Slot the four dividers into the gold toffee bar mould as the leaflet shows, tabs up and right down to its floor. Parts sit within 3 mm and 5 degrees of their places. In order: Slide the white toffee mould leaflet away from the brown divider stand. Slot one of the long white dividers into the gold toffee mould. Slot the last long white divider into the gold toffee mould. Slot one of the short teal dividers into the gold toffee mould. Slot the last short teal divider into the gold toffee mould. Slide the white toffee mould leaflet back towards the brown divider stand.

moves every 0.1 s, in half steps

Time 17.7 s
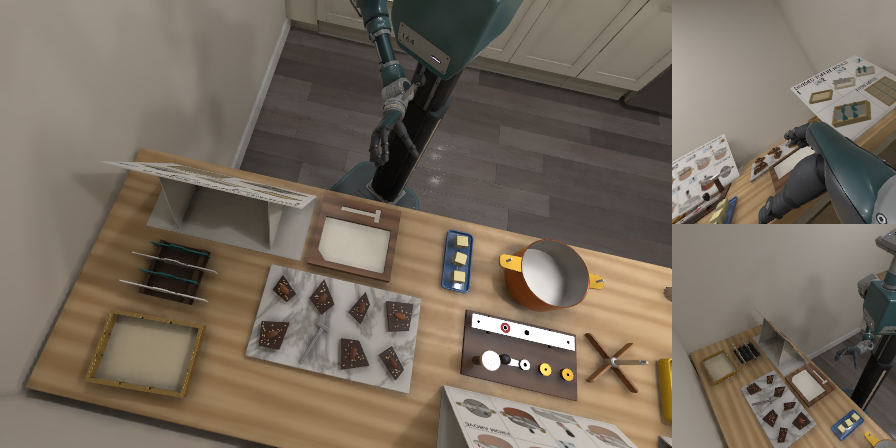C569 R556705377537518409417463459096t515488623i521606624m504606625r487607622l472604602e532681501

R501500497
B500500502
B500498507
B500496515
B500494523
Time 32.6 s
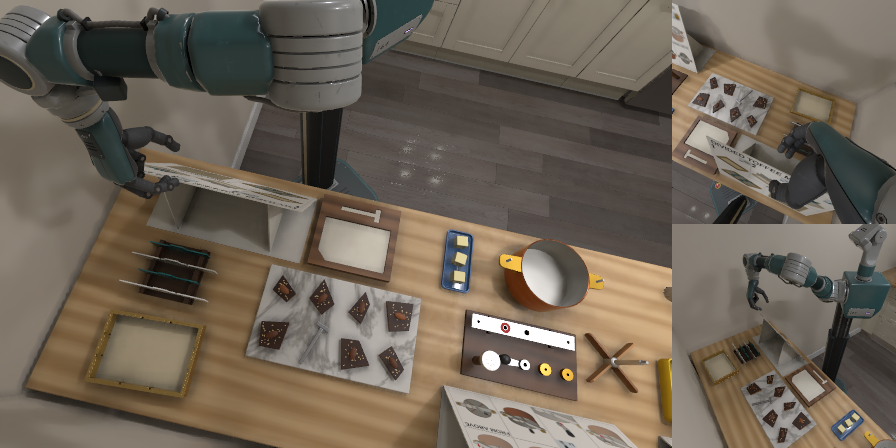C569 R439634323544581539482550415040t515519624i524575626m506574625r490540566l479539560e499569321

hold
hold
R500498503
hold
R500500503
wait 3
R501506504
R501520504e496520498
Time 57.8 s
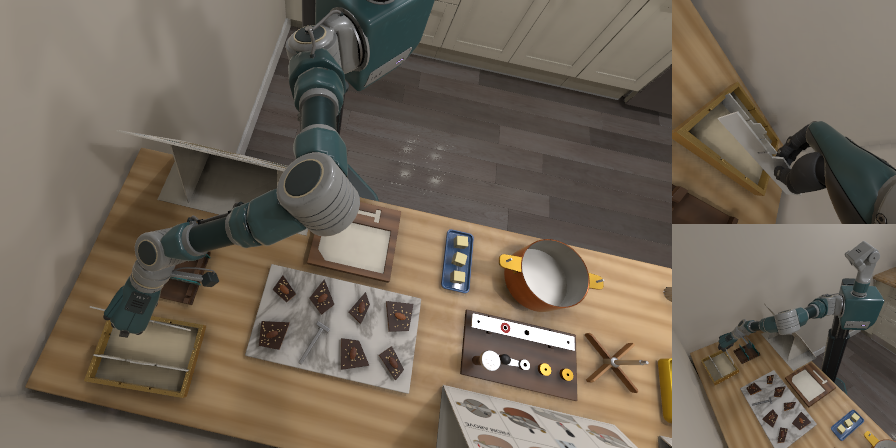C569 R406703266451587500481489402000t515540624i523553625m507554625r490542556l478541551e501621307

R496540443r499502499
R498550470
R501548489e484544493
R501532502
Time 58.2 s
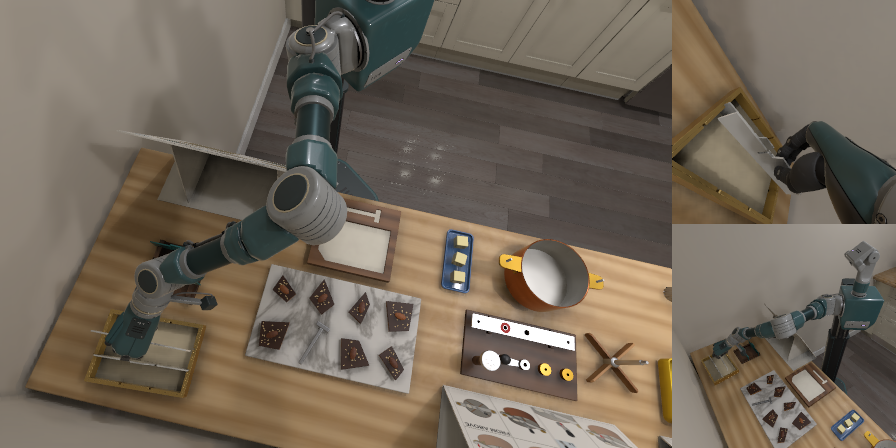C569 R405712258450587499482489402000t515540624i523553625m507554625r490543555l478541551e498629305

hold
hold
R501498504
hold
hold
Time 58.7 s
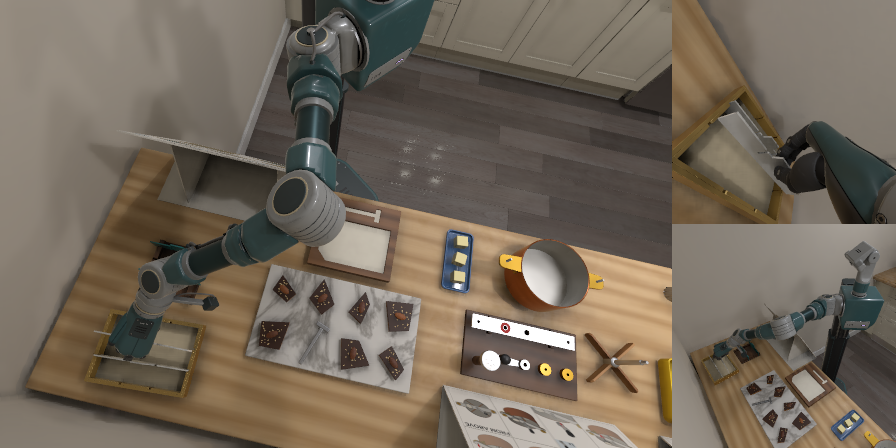C569 R405714258450587499483489402000t515540624i523553625m507554625r490543555l478541551e498630305

hold
R501500504501498502500
R504502505504494507500
R504504505505494509500
R503504503504496505500
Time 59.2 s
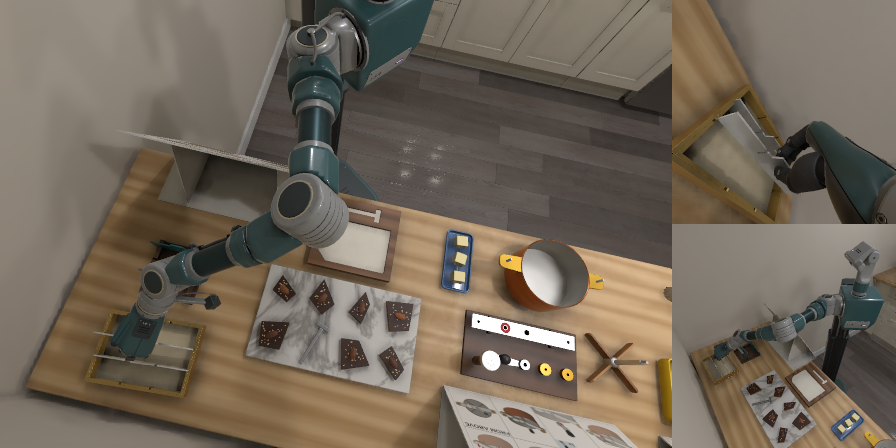C569 R406714258447585499486490401000t515540624i523553625m507554625r490543555l478541551e500632305

R500504503
R500506503500500500500
R501508504
R503508503
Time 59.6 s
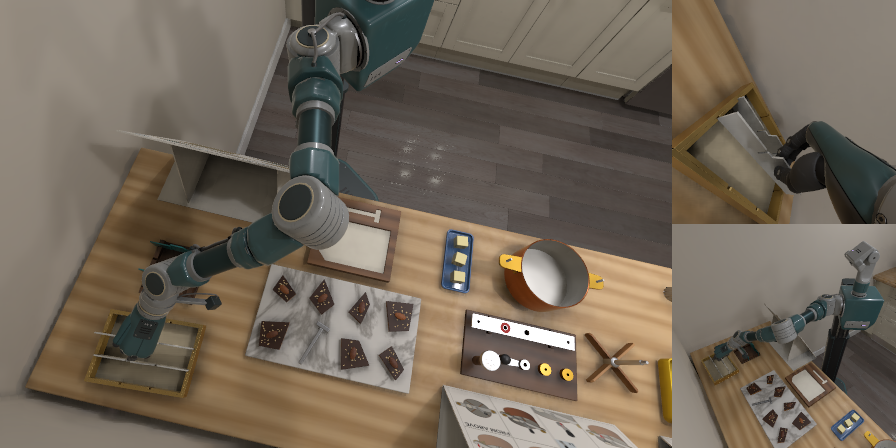C569 R406716258447585500486491401000t515540624i523553625m507554625r490543555l478541551e500634305

R503508503
R503508503500500497500
R501506504499500496500
R498506504499500496500
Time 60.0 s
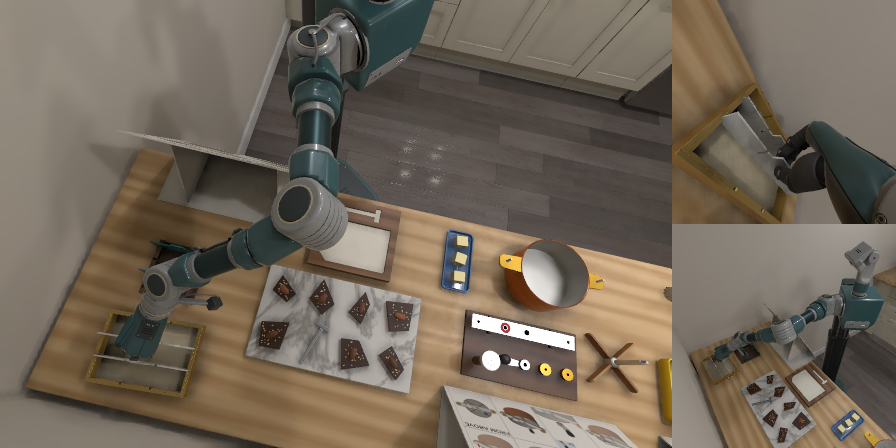C569 R406718258448585500486491401000t515540624i523553625m507554625r490543555l478541551e499635305

R498508504499500496500
R500510503
R500510503
R500510503
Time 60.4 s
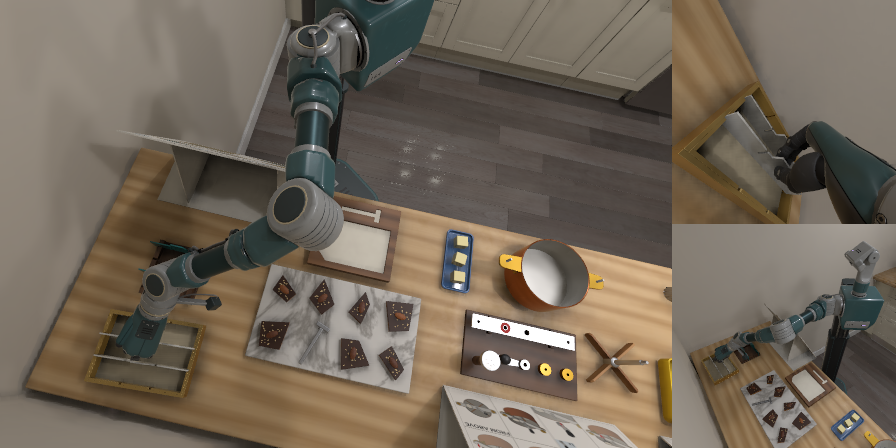C569 R406720258450586500486491401000t515540624i523553625m507554625r490543555l478541551e497636305

R500510503
R498510504499500498500e482504500
R498508504e479502500
R498504504499500498500e484502500
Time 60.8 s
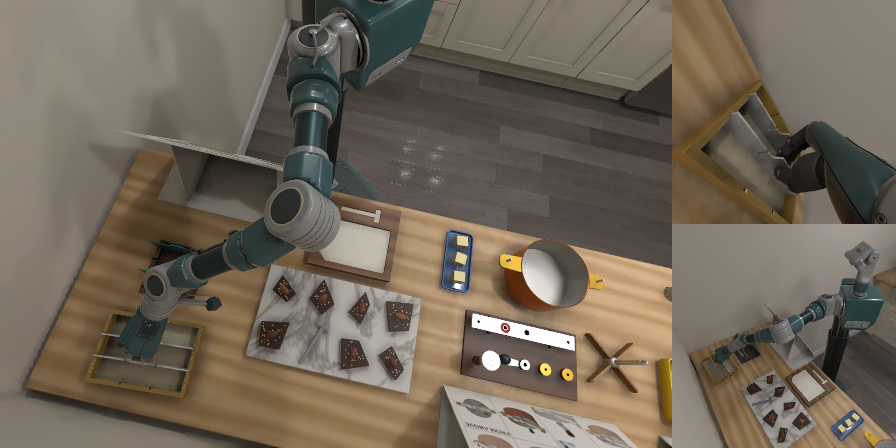C569 R405722258450587499486491401000t515540624i523553625m507554625r490543555l478541551e496637305

Re493504501
hold
hold
R500498503
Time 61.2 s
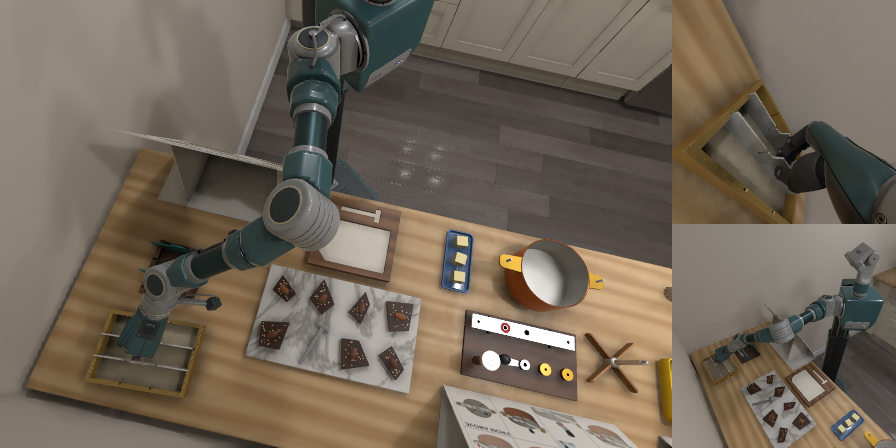C569 R405722258450587499486491401000t515540624i523553625m507554625r490543555l478541551e495637305

hold
hold
hold
hold
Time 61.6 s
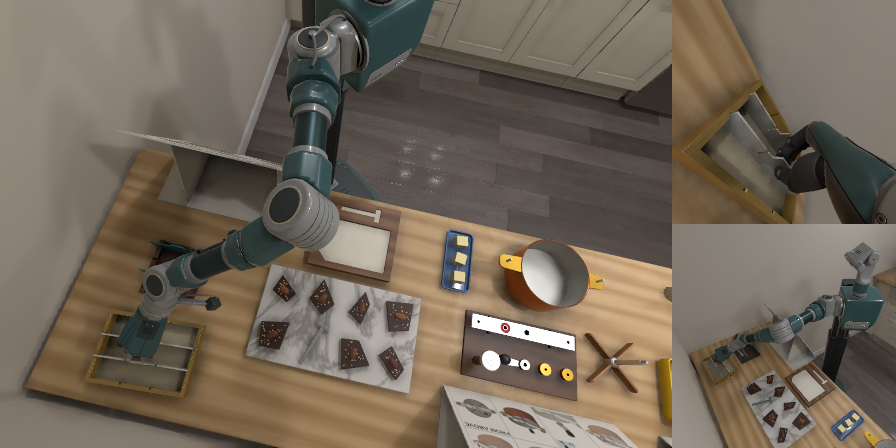C569 R405722258451587499486491401000t515540624i523553625m507554625r490543555l478541551e495636305

R500498503
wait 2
Rt501512495i499493497m499494497
Rt501505498i500497499m500497499
Rt500499500i500501500m500501500
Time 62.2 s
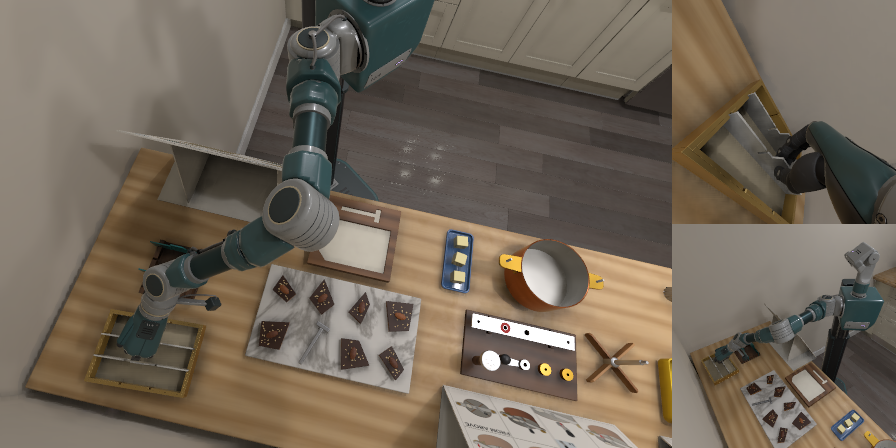C569 R405722258451587499486491401000t515540624i523553625m506554625r490543555l478541551e495636305

Rt500499500
Rt500499500i499502500m500502500
Rt500498500i500502500m500502500
Rt500496500i500505500m500505500
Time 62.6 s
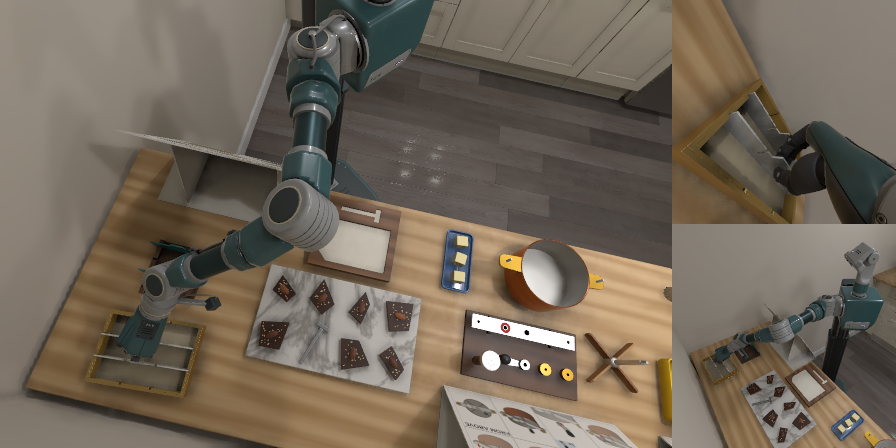C569 R405722258451587499486491401004t515537624i523556625m507556625r490543555l478541551e495636305

Rt500495500i500505500r500499502l501498503
Ri500504500r500498506l500498505
Rr500498504l500499504
Ri501501500m500501500r500498506l500499505
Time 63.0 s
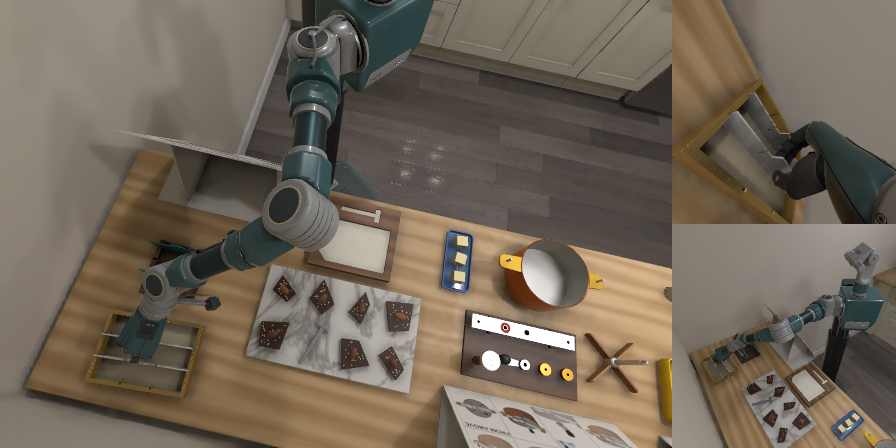C569 R405722258451587499486491401012t515533624i523560625m507560625r490541560l478540555e495636305

R503482503r500499505
R501462504l501500504
R503442516499500493500l501500502
R504436533500500484500r500500501e471422512
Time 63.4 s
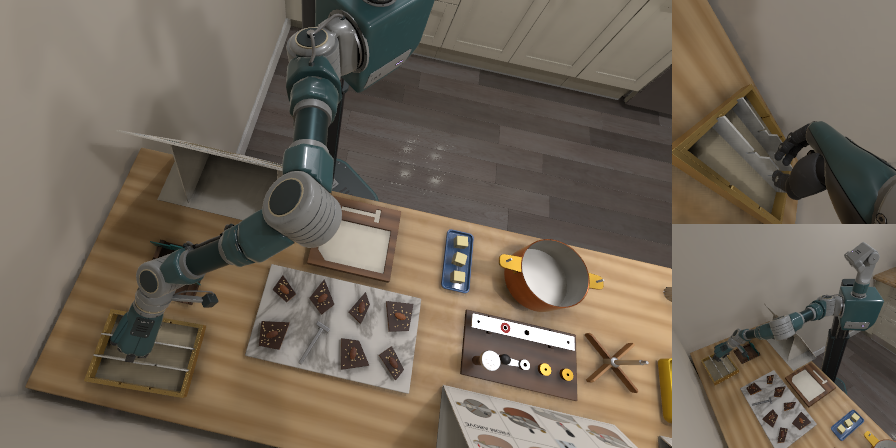C569 R406714259453588499486491401013t515533624i524561625m507561625r490540565l479539559e496631305

R504450554501502473500r500500501
R504474573500502466500
R505490580500504460500
R508496580499504459500
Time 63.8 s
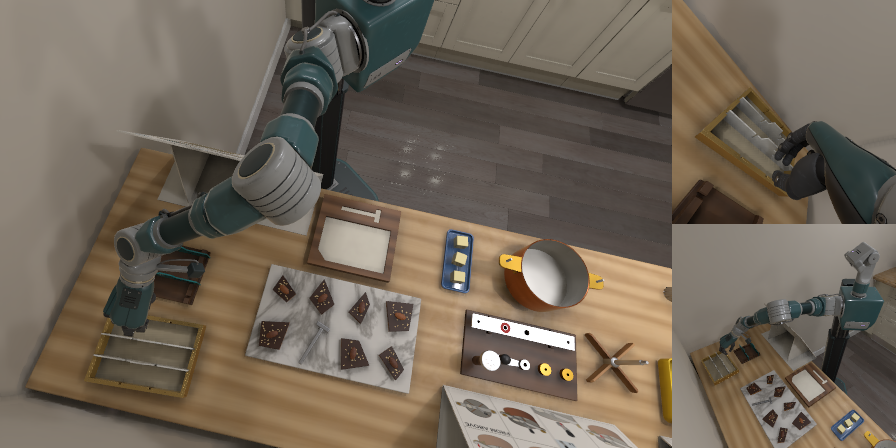C569 R408709273475597500482495402013t515533624i524561625m507561625r490540566l479539560e487616309

R509498582499502459500
R509498582499502459500e434480522
R506498581501502457500e430488523
R506498581501504457500
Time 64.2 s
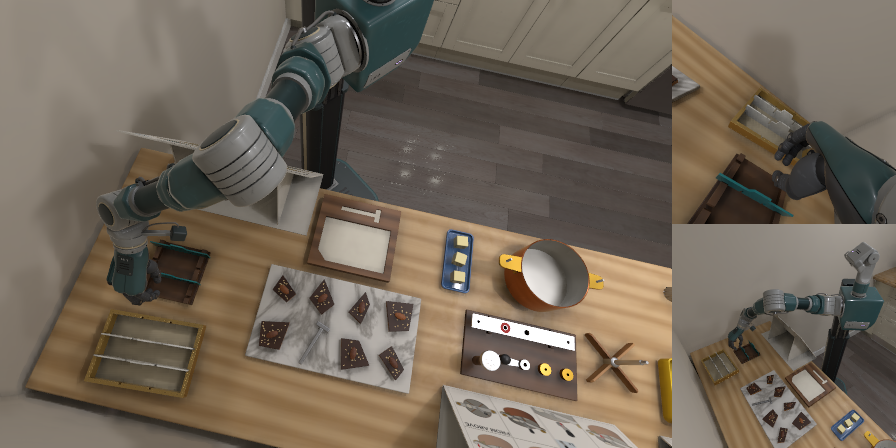C569 R410710290504600499480500402013t515533624i524561625m507561625r490540566l479539560e475610314

R506500581499504459500
R508500580499504459500
R508500580499502459500
R506500579500502460500
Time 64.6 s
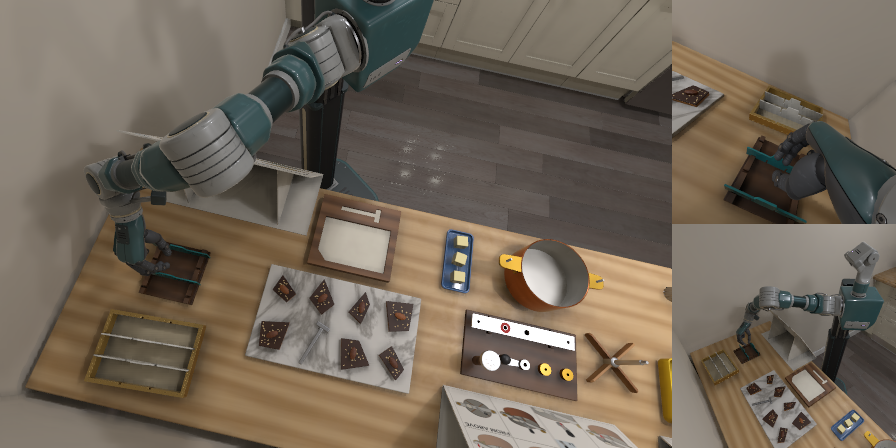C569 R413710306532595498478505403013t515533624i524561625m507561625r490540566l479539560e463612317

R505512564500502469500
R503526544500502479500
R504526523501500489500
hold
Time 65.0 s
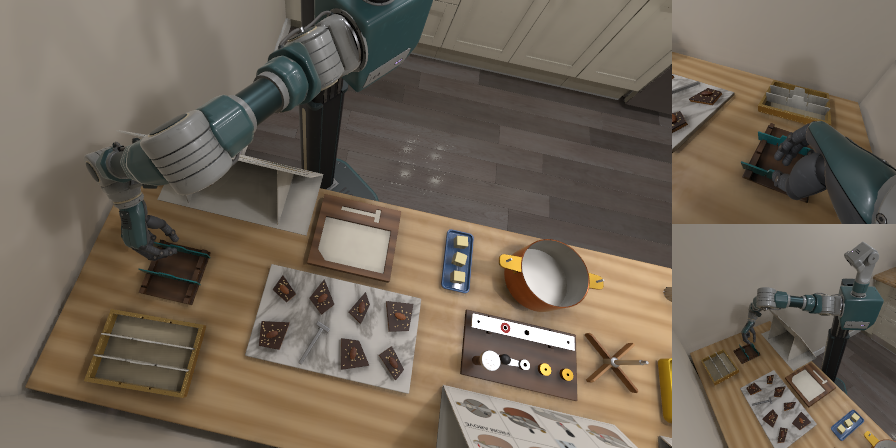C569 R414714313545589498478509403013t515533624i524561625m507561625r490540566l479539560e455618320

hold
R501498502
hold
hold
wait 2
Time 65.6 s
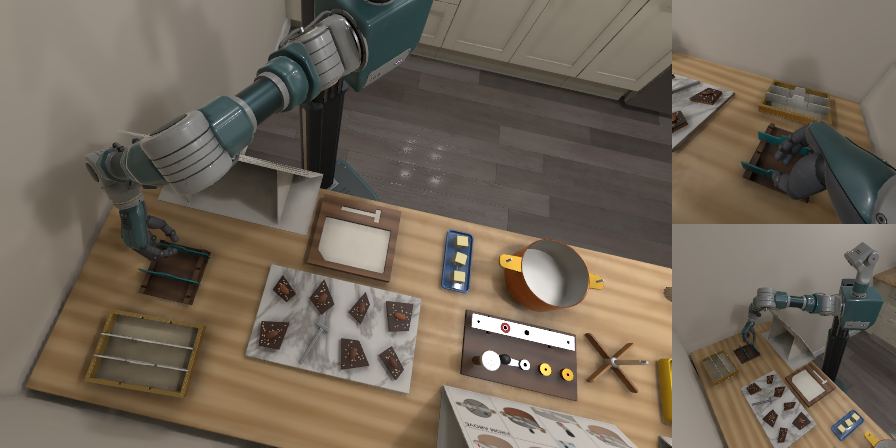C569 R414714313545589498478509403013t515533624i524561625m507561625r490540566l479539560e454618320

R504508505497502500500
R508518506
R507526505
R504528502
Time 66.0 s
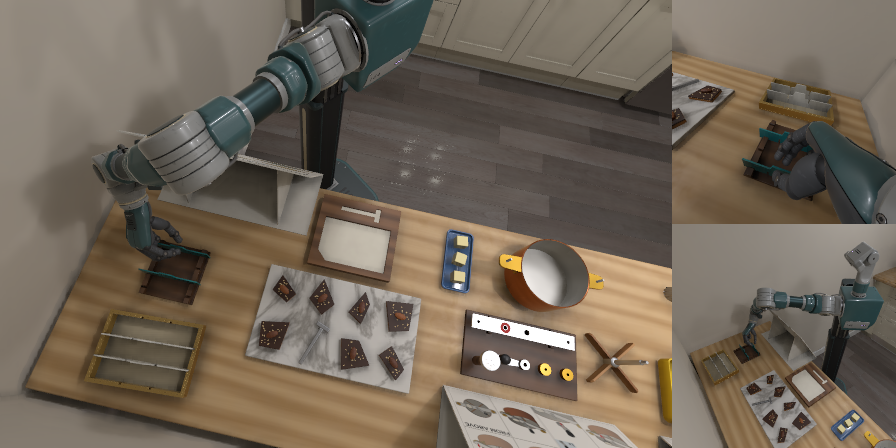C569 R415718314545589497477508403013t515533624i524561625m507561625r490540566l479539560e453619321

R501526502
R501524502
R501514502
hold
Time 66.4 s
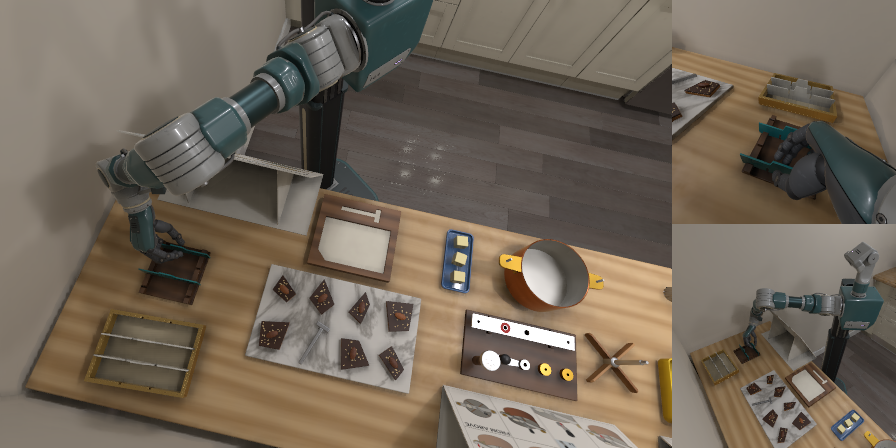C569 R415722314545589497477508403013t515533624i524561625m507561625r490540566l479539560e451621322

hold
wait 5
Rt500504500i500496500m500495500
hold
Rt500504500i500495500m500495500
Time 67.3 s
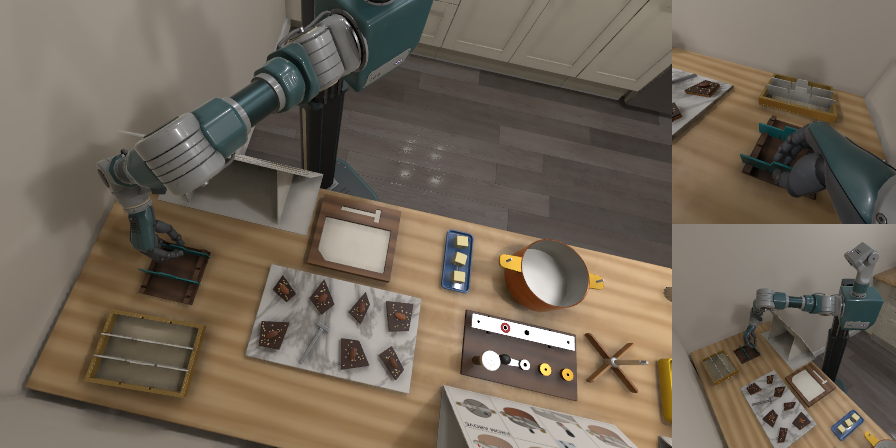C569 R415722314545589497477508403006t515536624i524557625m507557625r490540566l479539560e451621322

Rt500504500i500495500m500495500
Rt500504500i500495500m500495500
Rt500504500i500495500m500495500
R501488502t500503499i499499499m499498499
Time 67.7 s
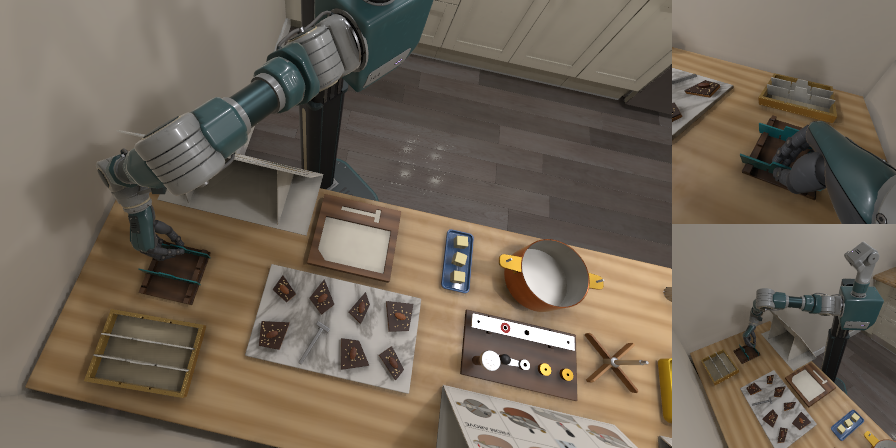C569 R415722314545589496477508403000t515538625i524553626m507553626r490540566l479539560e451621322

R501468502t501510496i498497498m499496497r500500498l500501498
R504448502t502516493i498494497m499493495r500500497l501500497
R503434503t502516493l501500497
R500430494500506500500t502515494i498492497m499492496r500500497l501500497
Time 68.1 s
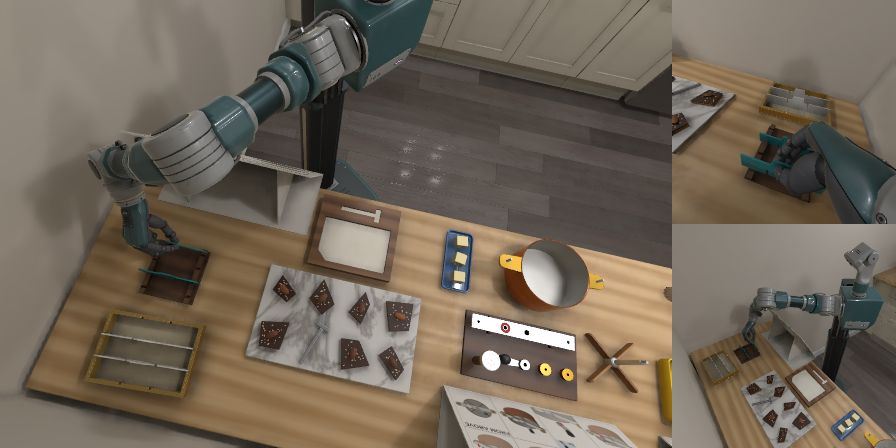C569 R415711314544589496477507403000t515540623i524553625m506553625r490540563l479539557e455617320

R494432481500516500500r500500497e530466495
R490448467498526501500l500500498
R487470456498534501500r500500497l500500498
R487488451500538503500
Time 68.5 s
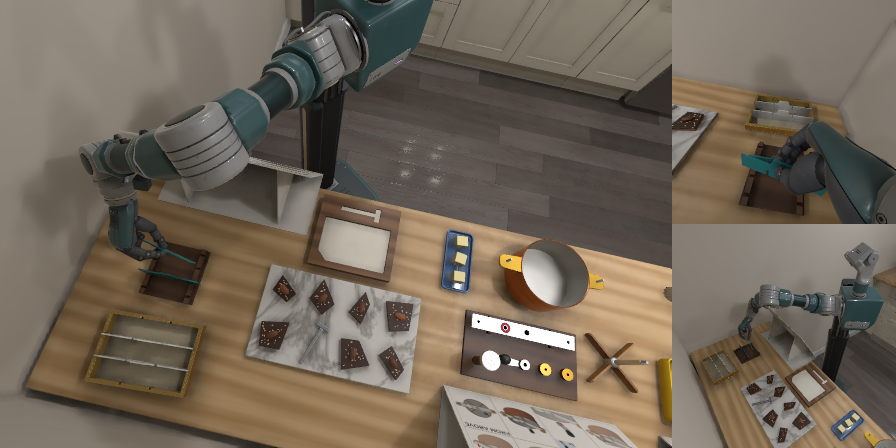C569 R412702306542590487458507409000t515540623i523553625m505553625r490540560l479539554e462611319

R486496449498540504500t501514495r500501497l500501498
R486498449498540504500
R487498451497540503500
R487498451497540503500m500493497r500501499l500501499
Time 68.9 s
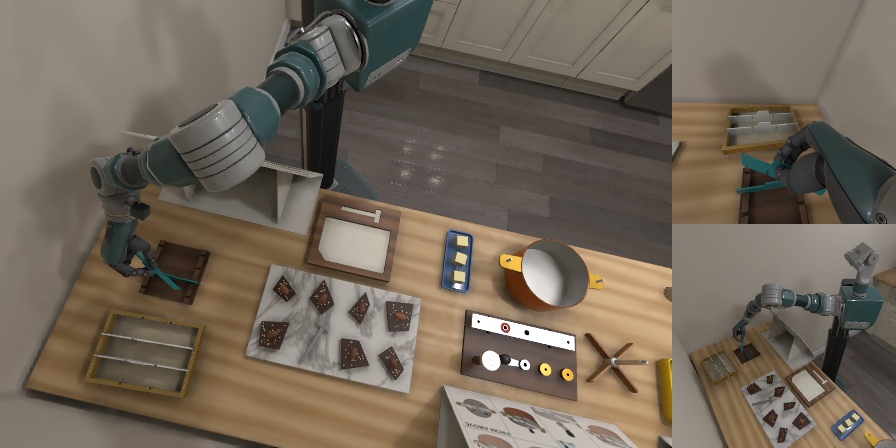C569 R409702294535590475434504425000t515540624i523553625m505552625r490541557l479540552e468607317

R487498451498540504500
R486498449500540503500
R487498448500540503500i499492497m500493496r500501499l500501499
R487500448498540504500e522496495
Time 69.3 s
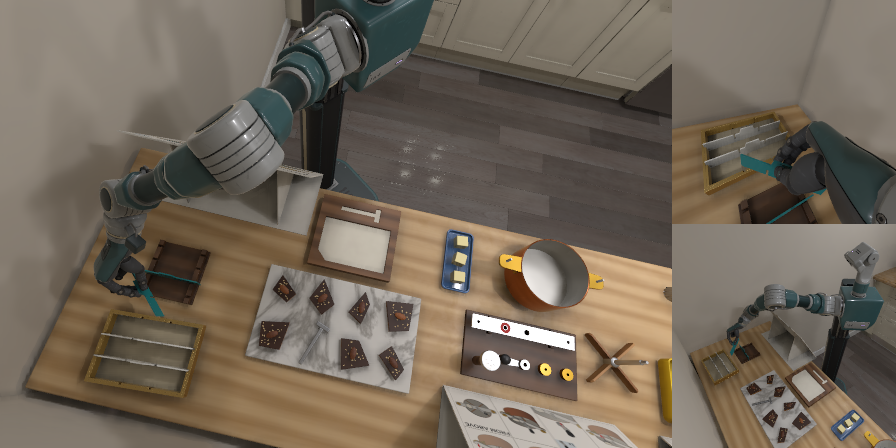C569 R405702283524591466416502446000t515540624i523553625m506553625r490542556l478542551e475606316

R487500451498540504500
R487498451498538504500
R487498451498540504500
R487498448497540503500
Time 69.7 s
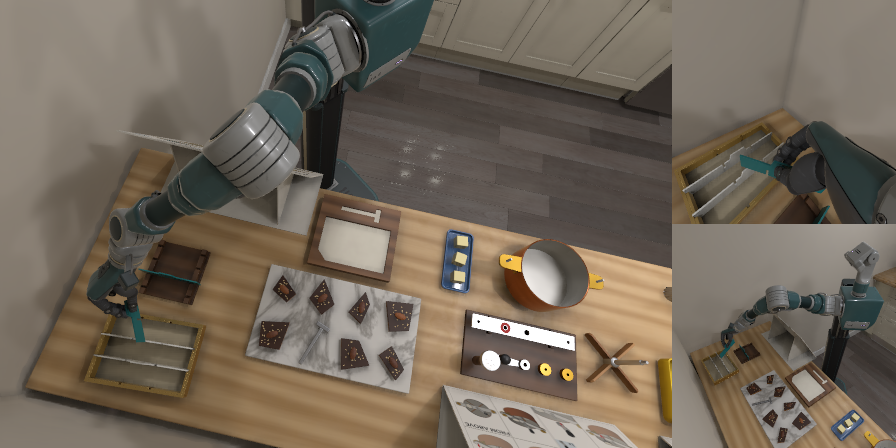C569 R402702272511590459404499472000t515540624i524552625m506553625r490542556l478542551e480605315

R487498448498540501500
R487498448500540503500
R487498448498540504500
R487508451498538504500
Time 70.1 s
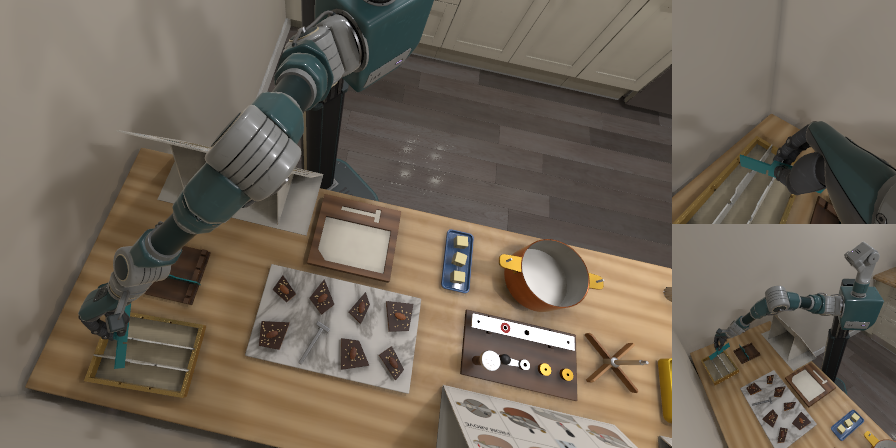C569 R399702262499590456400497496000t515540624i524552625m506553625r490542556l478542551e480606314

R487522451500538503500
R489534462498530501500
R494544481498518501500
R499538498
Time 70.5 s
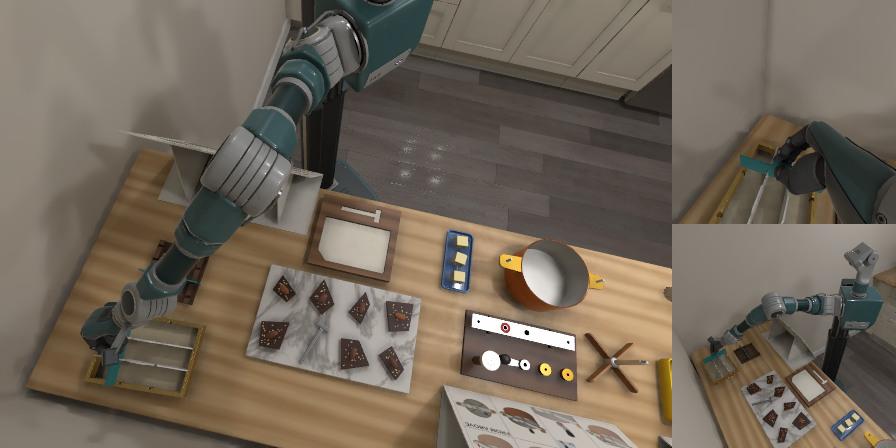C569 R396710253489590457402496517000t515540624i524552625m506553625r490542556l478542551e477614312

R500518503
R501502504
hold
hold
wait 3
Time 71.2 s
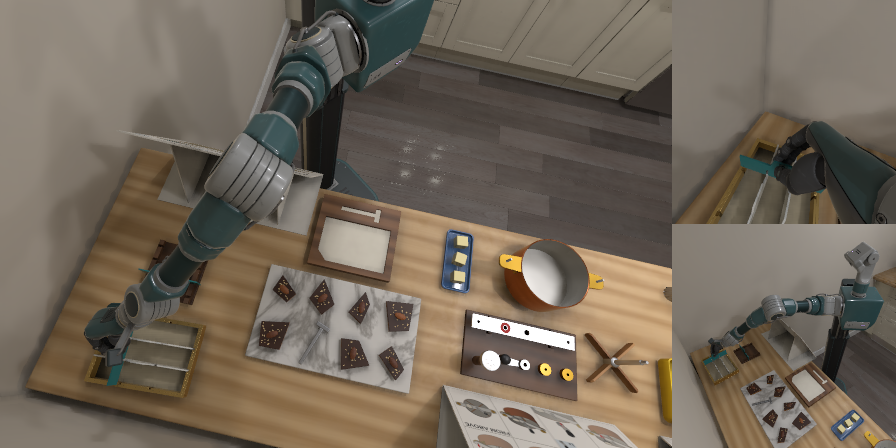C569 R396711253489589457402496517000t515540624i524552625m506553625r490542556l478542551e477617311

hold
hold
hold
R501498504
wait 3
R503498503503502503500
R506502500506504508500
R507504499508506509500
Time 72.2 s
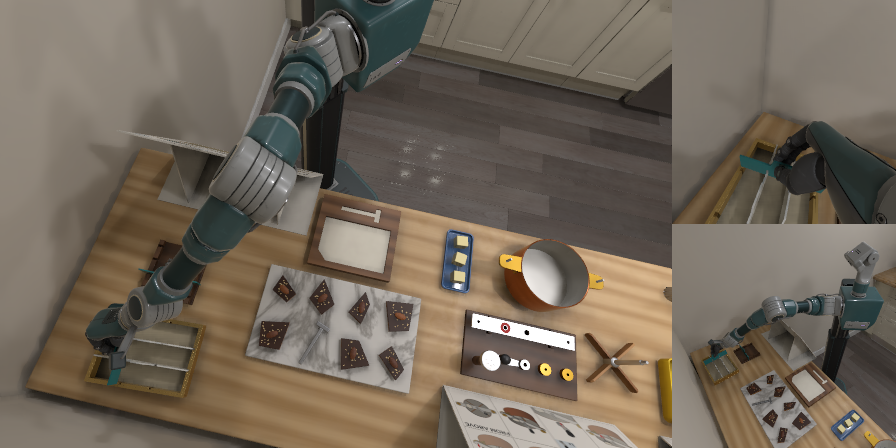C569 R396711253485590460402492518000t515540624i524552625m506553625r490542556l478542551e479618310

R506504500
R503504503
R500506506
R500510506
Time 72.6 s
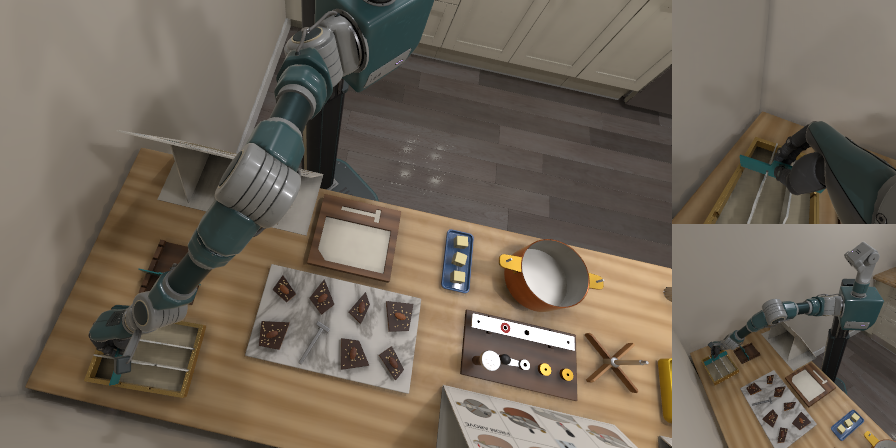C569 R397713253483591461402490520000t515540624i524552625m506553625r490542556l478542551e480620309

R500510503
R500510503
R500508503
R503508503
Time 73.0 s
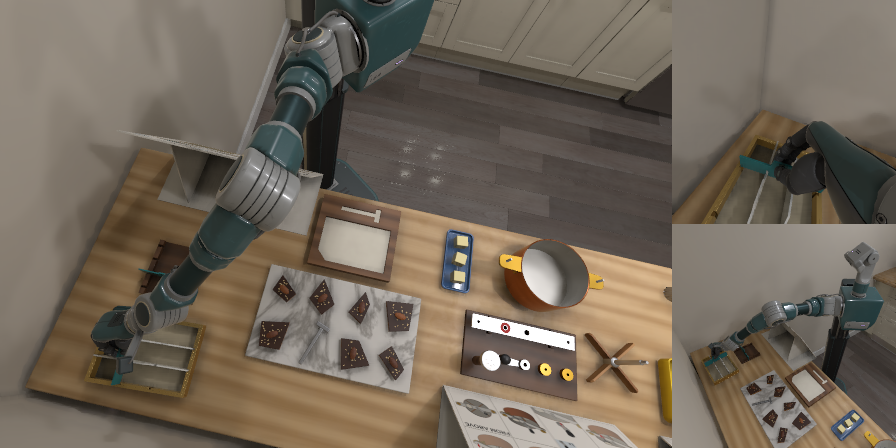C569 R396715253483591461402490520000t515540624i524552625m506553625r490542556l478542551e480622309

R503506503
R501506504496500501500
R500504506493500501500
R501504507493500501500
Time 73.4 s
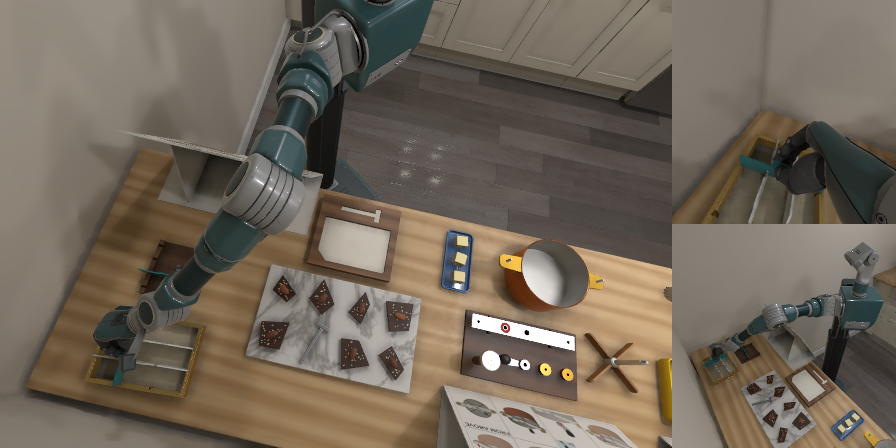C569 R396716253483589458402491520000t515540624i524552625m506553625r490542556l478542551e482624308

R502506509
R501508507
R501510504
R501510504497500500500
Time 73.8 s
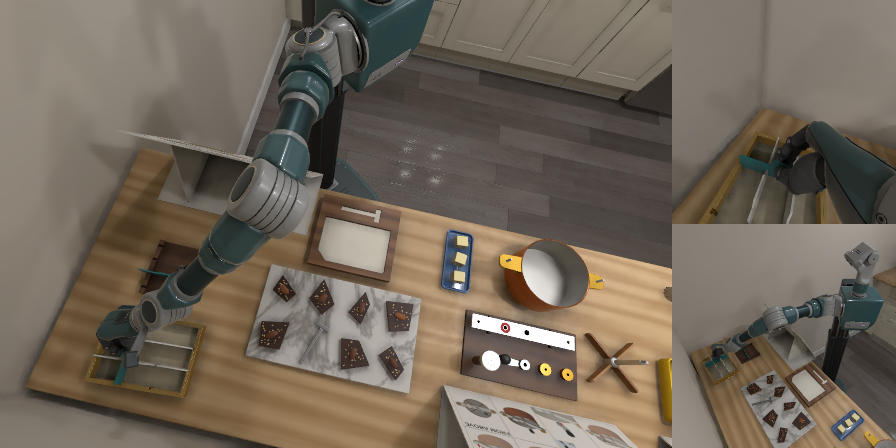C569 R397719253483589457402491520000t515540624i524552625m506553625r490542556l478542551e483626307

R501510504
R501510504
R501510504
R501510504
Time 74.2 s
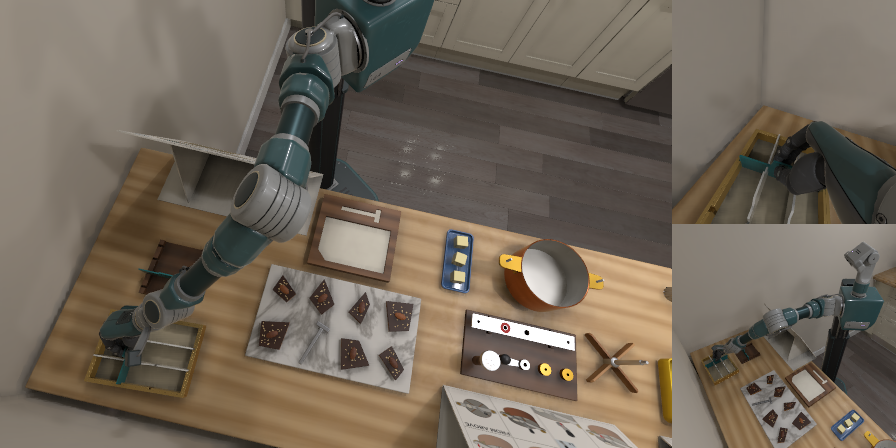C569 R397721253483588456402491520000t515540624i524552625m506553625r490542556l478542551e484629307

R501506504
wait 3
Rt500509497i499496498m499495498
Rt500501500i500499500m500499500
Rt500499500i500501500m500501500
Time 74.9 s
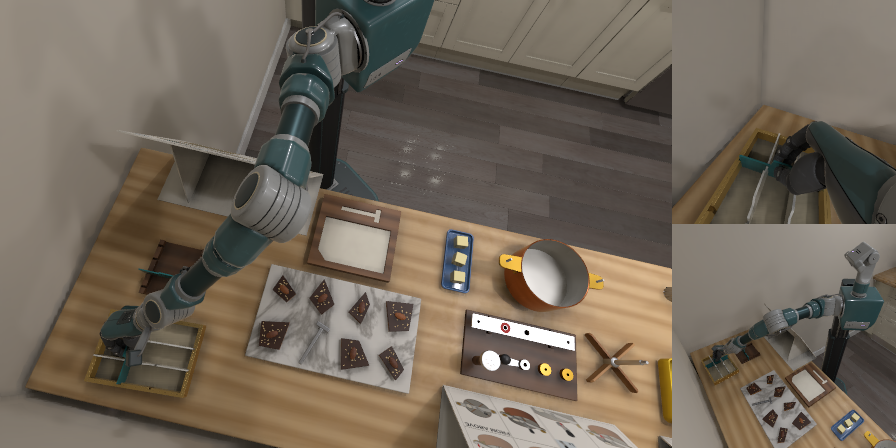C569 R397721253483588456402491520000t515539624i524553625m506553625r490542556l478542551e484630306

Rt500499500i500501500m500502500
Rt500498500i500502500m500502500
Rt500498500i500503500m500503500
R501498504t500495500i500506500m500505500r500499502l500499502
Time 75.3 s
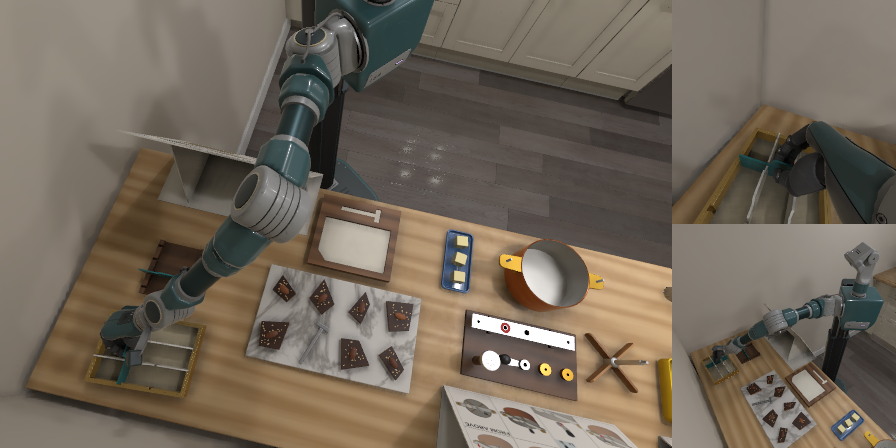C569 R397722253483588456402491520005t515536624i524556625m506556625r490542556l478542551e484630306

Rt500496500m500505500r500499504l500499503
Rt500498500l501498506
Rr500499506l500499504
R501490504l500500503
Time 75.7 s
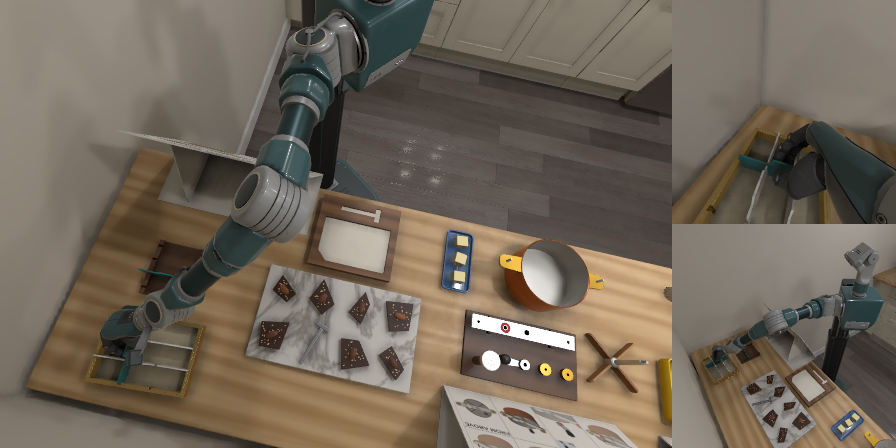C569 R397722254483588456402491520012t515533624i524560625m506561625r490541562l478540556e484630306

R501470504r500499505l500500502
R502450506500496500500t500499500r500500502
R504438515500488500500r500500502l501499502
R506444526500478500500l501499502
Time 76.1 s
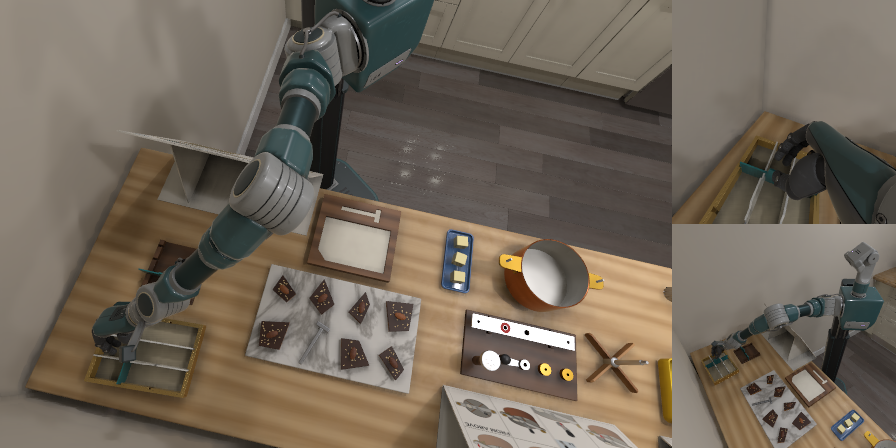C569 R397712255485588456402491515013t515533624i524560625m506561625r490540566l479539559e485623308

R507464536498468501500
R509484542498464501500
R511494543500462500500
R509496542500460500500
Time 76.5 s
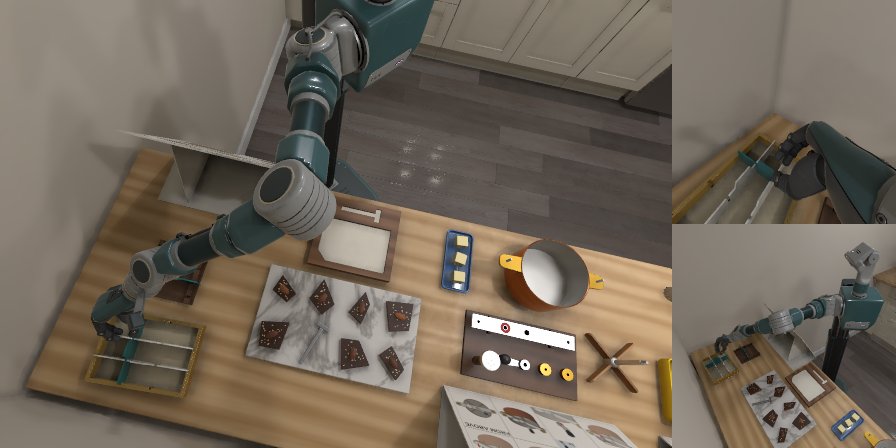C569 R400709262497589454401491489013t515532624i524560625m506561625r490540566l479539560e493625306

R509498545499460498500e493532495
R511498543499460498500e482526497
R511496541499460498500e473518499
R511498541500460500500e466518500
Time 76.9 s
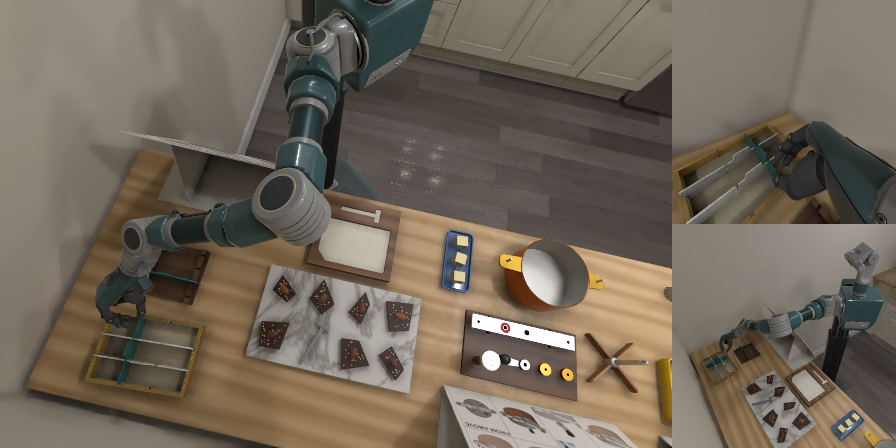C569 R402709270510589455408491462013t515532624i524560625m506561625r490540566l479539560e492630305

R509498542497460500500e457514502
R509498542497460500500
R511498541499460498500
R511498541500460500500
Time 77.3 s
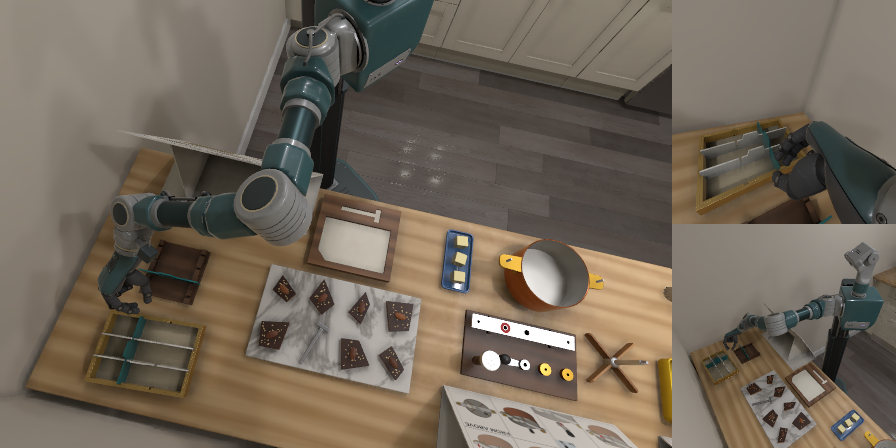C569 R405709278523588459422491438013t515532624i524560625m506561625r490540566l479539560e485633306

R511498541499460498500
R511498541499460498500
R511498541499460498500
R511498541500460500500
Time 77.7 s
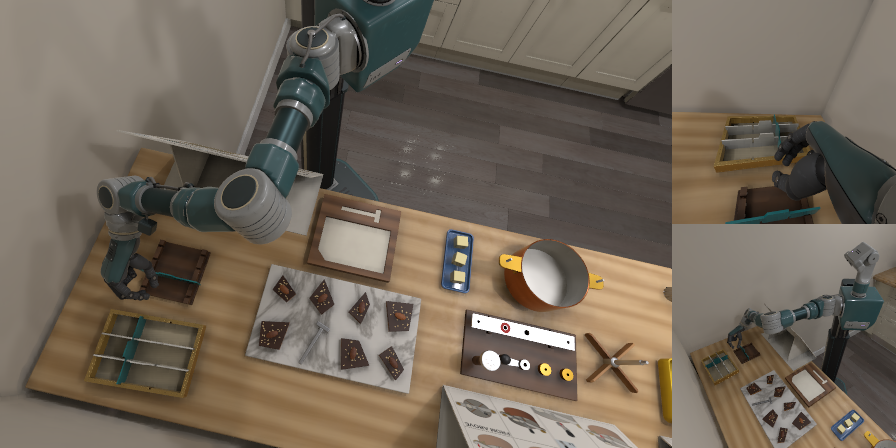C569 R408709287533588467443492419013t515532624i524560625m506561625r490540566l479539560e477636307

R512498539500460500500
R512500539499460498500
R512504539499460498500
R509514535499464498500
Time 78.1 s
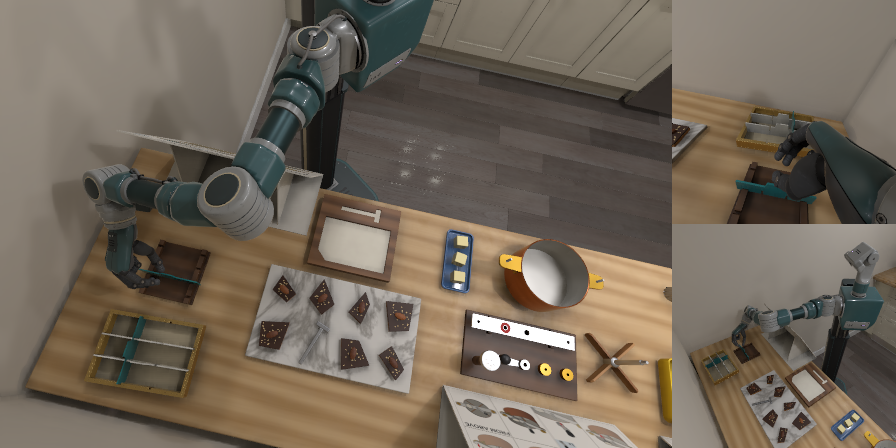C569 R410709295541588478468492406013t515532624i524560625m506561625r490540566l479539560e469639310

R508528525500476500500
R504534515500488500500e471506512
R505522506500494500500
hold
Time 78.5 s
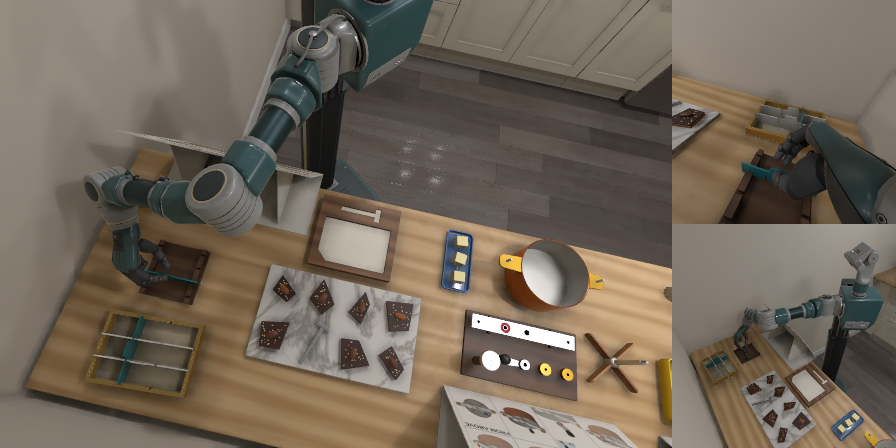C569 R411715297544588482476492403013t515532624i524560625m506561625r490540566l479539560e464641312

hold
hold
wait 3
R503512500
R503526497500502497500
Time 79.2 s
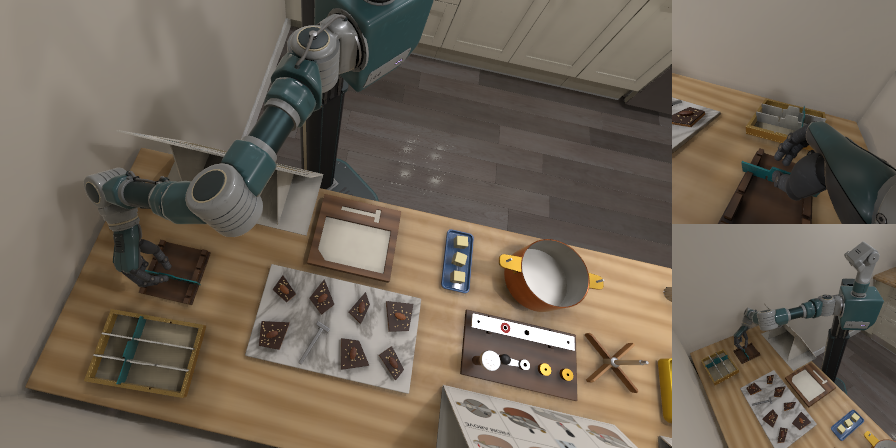C569 R412716297543588482476492403013t515532624i524560625m506561625r490540566l479539560e464641312

R502536499
R501534502
R503520503
R503506503
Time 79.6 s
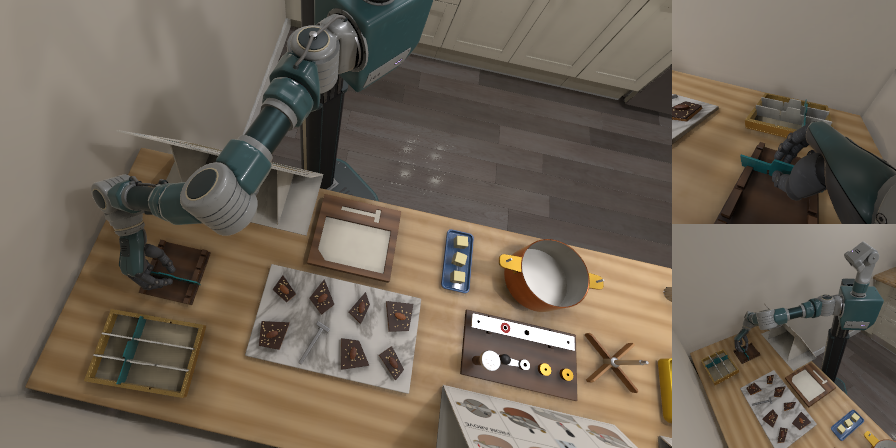C569 R412722296544588482475492403013t515532624i524560625m506561625r490540566l479539560e461642313

hold
hold
Rt500504500i500495500m500495500
hold
Rt500504500i500495500m500495500
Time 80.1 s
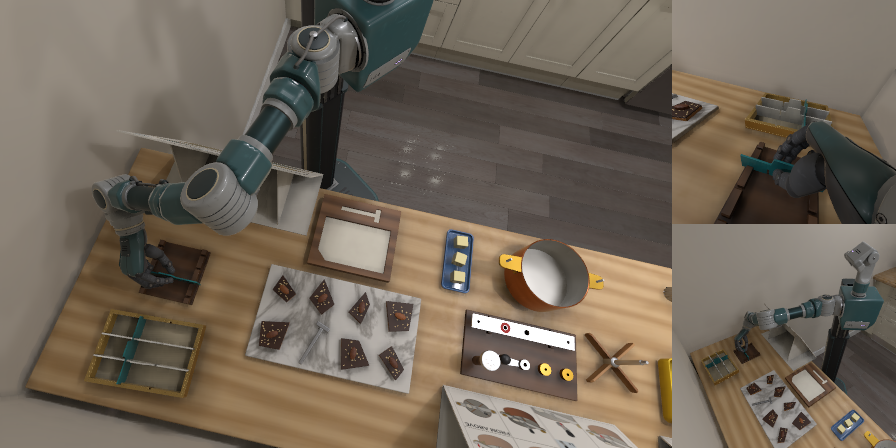C569 R412722296544588482475492403006t515536624i524556625m506556625r490540566l479539560e461642313

Rt500504500i500494500m500495500
Rt500504500i500495500m500495500
Rm500496500
R501488502t500503499i499498499m500498499
